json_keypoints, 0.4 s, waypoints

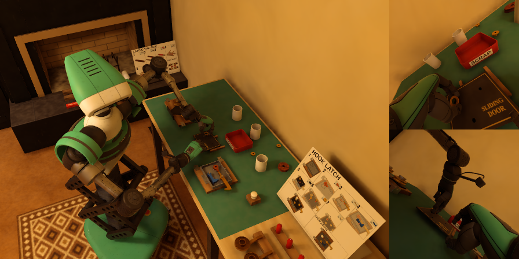R 414 264 42, 25 68 -69, 23 65 73, 20, tips 15 22 124, 15 71 125, 6 43 74, -10 40 66, -21 40 59. L 402 399 29, 1 -2 -100, -63 -77 1, 17, tips 16 -29 124, 23 -59 125, 5 -64 125, -11 -43 56, -22 -42 51. Base. Camera 899 -960 1389, -29 68 -68, 93 36 -3
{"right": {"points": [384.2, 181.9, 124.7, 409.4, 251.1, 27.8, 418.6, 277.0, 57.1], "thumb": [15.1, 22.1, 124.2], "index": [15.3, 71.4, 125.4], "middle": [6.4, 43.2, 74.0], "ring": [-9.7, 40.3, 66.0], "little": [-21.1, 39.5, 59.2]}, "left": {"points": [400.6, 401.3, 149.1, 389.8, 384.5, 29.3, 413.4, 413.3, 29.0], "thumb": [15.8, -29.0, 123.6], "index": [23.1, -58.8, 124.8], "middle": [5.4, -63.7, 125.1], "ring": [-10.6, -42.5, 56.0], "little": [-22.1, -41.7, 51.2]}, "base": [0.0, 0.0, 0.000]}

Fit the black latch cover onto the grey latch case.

{"right": {"points": [378.8, 200.7, 118.2, 404.1, 269.7, 21.1, 413.4, 295.9, 50.7], "thumb": [15.2, 21.9, 124.2], "index": [15.3, 71.6, 125.3], "middle": [6.4, 43.5, 73.4], "little": [-21.7, 39.5, 58.6]}, "left": {"points": [391.5, 410.4, 146.4, 392.8, 391.3, 27.4, 407.0, 408.7, 26.9], "thumb": [16.7, -56.9, 112.6], "index": [21.3, -47.9, 120.8], "middle": [5.3, -47.9, 118.2], "ring": [-10.8, -42.8, 55.7], "little": [-21.6, -41.7, 51.1]}}
